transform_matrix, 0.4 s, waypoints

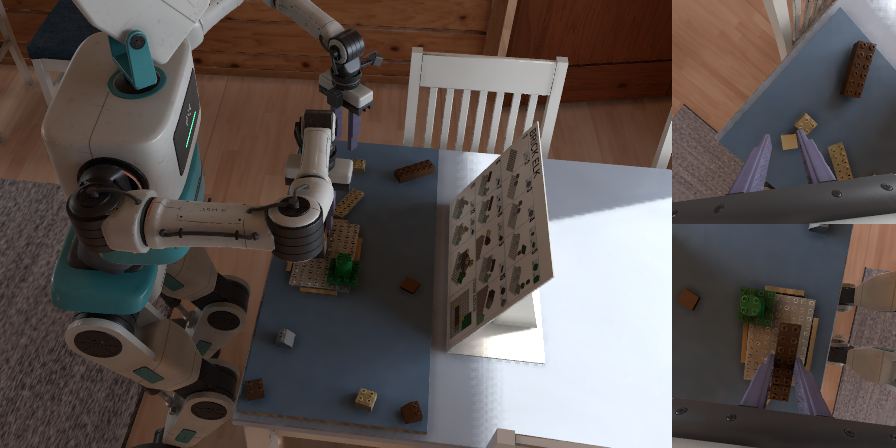R 380 31 100, 0 0 -100, -99 11 0, 30. L 428 318 85, 0 0 -100, 72 -69 0, 41. Base. Camera 438 -1028 1224, -1 68 -73, 100 3 1
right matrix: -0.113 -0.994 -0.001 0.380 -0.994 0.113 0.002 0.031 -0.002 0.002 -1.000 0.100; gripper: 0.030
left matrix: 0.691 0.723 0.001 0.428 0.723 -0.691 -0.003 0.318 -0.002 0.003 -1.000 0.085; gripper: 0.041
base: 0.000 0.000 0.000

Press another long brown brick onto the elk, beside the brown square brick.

right matrix: -0.113 -0.994 -0.002 0.380 -0.994 0.113 0.003 0.031 -0.003 0.002 -1.000 0.093; gripper: 0.000
